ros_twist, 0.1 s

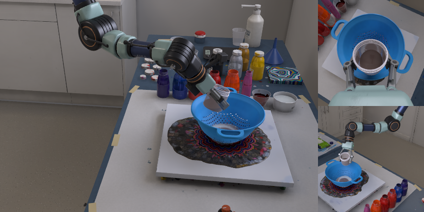R 514 228 203, 21 59 -78, 94 -34 0, 62. Base. Camera 1102 -606 795, -61 59 -52, 69 72 1

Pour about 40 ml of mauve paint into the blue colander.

twist: {linear: {x: 0.011, y: 0.023, z: 0.033}, angular: {x: 0.63, y: -0.24, z: 0.01}}
gripper: {position: 0.052}
cmd_vel: {linear: {x: 0.000, y: 0.000}, angular: {z: 0.00}}
